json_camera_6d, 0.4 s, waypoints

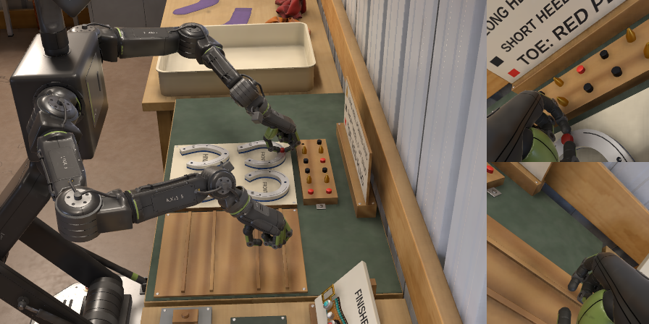R 57 196 1594, 5 85 53, 100 -5 -1, 13, tips 18 27 106, 18 67 108, 6 44 74, -10 40 66, -21 39 59. L 114 -28 2003, 3 84 54, -99 10 -11, 4, tips 17 -33 107, 19 -58 109, 7 -45 63, -10 -43 56, -22 -42 51. Base. Camera 1076, -4 -84 -54
{"right": {"position": [0.057, 0.196, 1.594], "rotation": [-0.015, -0.532, 0.847, 0.999, -0.046, -0.011], "gripper": 0.013, "thumb": [0.018, 0.027, 0.106], "index": [0.018, 0.067, 0.108], "middle": [0.006, 0.044, 0.074], "ring": [-0.010, 0.040, 0.066], "little": [-0.021, 0.039, 0.059]}, "left": {"position": [0.114, -0.028, 2.003], "rotation": [0.147, 0.526, -0.838, -0.989, 0.103, -0.109], "gripper": 0.004, "thumb": [0.017, -0.033, 0.107], "index": [0.019, -0.058, 0.109], "middle": [0.007, -0.045, 0.063], "ring": [-0.010, -0.043, 0.056], "little": [-0.022, -0.042, 0.051]}, "base": [0.000, 0.000, 0.000]}

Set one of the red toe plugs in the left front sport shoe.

{"right": {"position": [0.058, 0.196, 1.594], "rotation": [-0.015, -0.532, 0.847, 0.999, -0.046, -0.011], "gripper": 0.013, "thumb": [0.018, 0.027, 0.106], "index": [0.018, 0.066, 0.108], "middle": [0.006, 0.043, 0.074], "ring": [-0.010, 0.040, 0.066], "little": [-0.021, 0.039, 0.060]}, "left": {"position": [0.114, -0.031, 2.002], "rotation": [0.148, 0.527, -0.837, -0.989, 0.101, -0.111], "gripper": 0.010, "thumb": [0.017, -0.029, 0.107], "index": [0.019, -0.064, 0.108], "middle": [0.007, -0.045, 0.065], "ring": [-0.010, -0.043, 0.056], "little": [-0.022, -0.041, 0.052]}, "base": [0.000, 0.000, 0.000]}
